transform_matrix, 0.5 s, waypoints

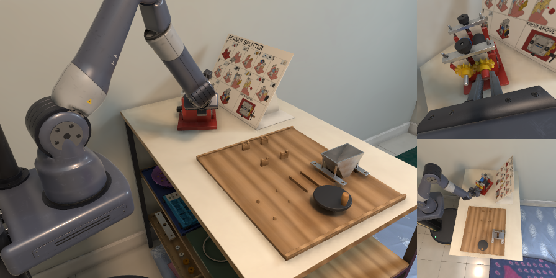R 566 127 944, 51 62 -59, 78 -63 0, 17. Base. Camera -72 -687 1423, 54 67 -51, 76 -65 -3
matrix: 0.374 0.776 0.508 0.566 0.461 -0.630 0.625 0.127 0.805 0.000 -0.593 0.944; gripper: 0.017
base: 0.000 0.000 0.000

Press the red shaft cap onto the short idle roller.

matrix: 0.376 0.776 0.507 0.569 0.463 -0.631 0.622 0.130 0.803 0.000 -0.596 0.944; gripper: 0.000
